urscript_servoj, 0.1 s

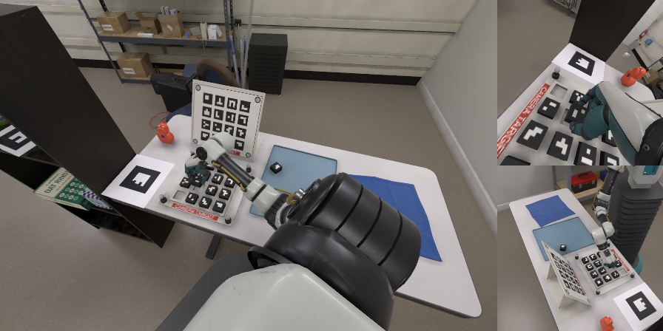R joints 12 21 94 43 -73 -15, 492 -274 73, -8 20 -98, 94 35 0, 22, tips 15 20 124, 15 70 125, 7 45 62, -10 42 56, -22 42 51. Torso joints 415. Base. Head -50 51. Camera 44 -62 732, 40 -48 -78, -77 -64 0
servoj([0.2160, 0.3622, 1.6359, 0.7448, -1.2818, -0.2660])
rq_move(197)
set_thumb([0.015, 0.020, 0.124])
set_index([0.015, 0.070, 0.125])
set_middle([0.007, 0.045, 0.062])
set_ring([-0.010, 0.042, 0.056])
set_little([-0.022, 0.042, 0.051])
set_torso([0.415])
set_base([0.000, 0.000, 0.0000])
set_head([-0.8738, 0.8914])

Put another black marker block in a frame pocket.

servoj([0.2244, 0.3362, 1.5709, 0.7391, -1.2498, -0.3307])
rq_move(237)
set_thumb([0.017, 0.040, 0.120])
set_index([0.017, 0.052, 0.120])
set_ring([-0.011, 0.042, 0.056])
set_little([-0.021, 0.041, 0.052])
set_base([0.000, 0.000, 0.0002])
